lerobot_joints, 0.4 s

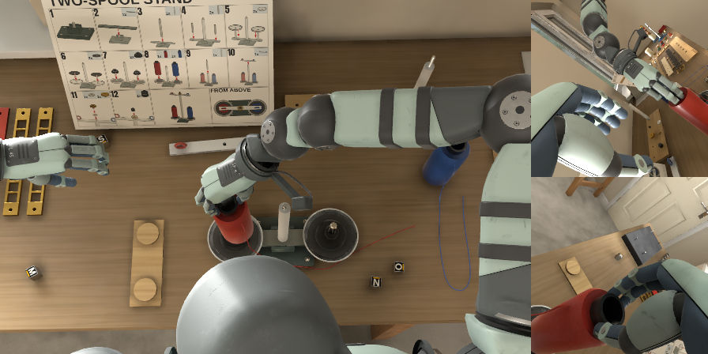R joints 110 12 64 106 26 -18 -92, 371 89 1024, 0 -1 -100, -25 97 -1, 25, tips 12 22 104, 20 60 106, 5 59 105, -8 36 47. L joints 62 91 128 112 51 -52 -122, 383 283 1136, 9 -41 -91, -18 89 -42, 45, tips 13 -11 105, 18 -68 106, 3 -68 106, -10 -69 102. Torso joints 824. Base. Camera 77 30 1935, 35 0 -94, -3 -100 -1
{"right_j1.pos": 110.3, "right_j2.pos": 11.8, "right_j3.pos": 63.6, "right_j4.pos": 105.7, "right_j5.pos": 25.8, "right_j6.pos": -17.8, "right_j7.pos": -91.7, "right_grip.pos": 31, "right_thumb_x.pos": 11.8, "right_thumb_y.pos": 21.9, "right_thumb_z.pos": 103.8, "right_index_x.pos": 19.7, "right_index_y.pos": 60.4, "right_index_z.pos": 105.6, "right_middle_x.pos": 4.6, "right_middle_y.pos": 59.2, "right_middle_z.pos": 104.6, "right_ring_x.pos": -8.5, "right_ring_y.pos": 35.9, "right_ring_z.pos": 46.6, "left_j1.pos": 62.5, "left_j2.pos": 91.4, "left_j3.pos": 128.0, "left_j4.pos": 111.8, "left_j5.pos": 50.6, "left_j6.pos": -51.5, "left_j7.pos": -122.0, "left_grip.pos": 56, "left_thumb_x.pos": 12.6, "left_thumb_y.pos": -10.7, "left_thumb_z.pos": 104.9, "left_index_x.pos": 17.5, "left_index_y.pos": -68.2, "left_index_z.pos": 105.5, "left_middle_x.pos": 3.3, "left_middle_y.pos": -68.1, "left_middle_z.pos": 105.7, "left_ring_x.pos": -10.5, "left_ring_y.pos": -68.7, "left_ring_z.pos": 102.3, "t1.pos": 823.9, "forward.pos": 0.0, "left.pos": 0.0, "turn_left.pos": 0.0}

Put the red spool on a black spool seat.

{"right_j1.pos": 107.3, "right_j2.pos": 10.8, "right_j3.pos": 61.2, "right_j4.pos": 104.7, "right_j5.pos": 24.0, "right_j6.pos": -15.4, "right_j7.pos": -93.9, "right_grip.pos": 13, "right_thumb_x.pos": 16.3, "right_thumb_y.pos": 52.6, "right_thumb_z.pos": 90.7, "right_index_x.pos": 17.4, "right_index_y.pos": 40.4, "right_index_z.pos": 99.6, "right_middle_x.pos": 4.8, "right_middle_y.pos": 46.7, "right_middle_z.pos": 99.7, "right_ring_x.pos": -8.5, "right_ring_y.pos": 35.7, "right_ring_z.pos": 46.8, "left_j1.pos": 62.5, "left_j2.pos": 91.5, "left_j3.pos": 127.9, "left_j4.pos": 111.9, "left_j5.pos": 50.5, "left_j6.pos": -51.5, "left_j7.pos": -121.9, "left_grip.pos": 56, "left_thumb_x.pos": 12.7, "left_thumb_y.pos": -10.4, "left_thumb_z.pos": 104.9, "left_index_x.pos": 17.5, "left_index_y.pos": -68.4, "left_index_z.pos": 105.5, "left_middle_x.pos": 3.3, "left_middle_y.pos": -68.2, "left_middle_z.pos": 105.7, "left_ring_x.pos": -10.4, "left_ring_y.pos": -68.9, "left_ring_z.pos": 102.3, "t1.pos": 824.1, "forward.pos": 0.0, "left.pos": 0.1, "turn_left.pos": 0.0}
